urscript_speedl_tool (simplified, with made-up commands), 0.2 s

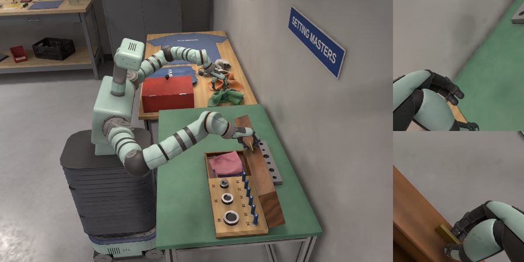R 190 755 905, 35 93 3, 93 -36 8, 11, tips 13 28 104, 18 52 105, 3 51 105. L 109 839 1498, 0 100 0, -100 0 7, 40, tips 13 -13 104, 18 -66 105, 3 -65 105. Base. Camera 1847, -1 60 80, 100 2 0

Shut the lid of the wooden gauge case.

right: speedl(in_tool([0.002, -0.019, -0.001, -0.11, -0.01, 0.00]), a=5)
right: rq_move(220)
right: set_thumb([0.000, 0.000, 0.000])
right: set_index([0.000, 0.000, 0.000])
right: set_middle([0.000, 0.000, 0.000])
left: speedl(in_tool([-0.001, -0.002, 0.001, 0.00, 0.00, 0.00]), a=5)
left: rq_move(130)
left: set_thumb([0.000, 0.000, 0.000])
left: set_index([0.000, 0.000, 0.000])
left: set_middle([0.000, 0.000, 0.000])
set_base([0.000, 0.000, 0.00])
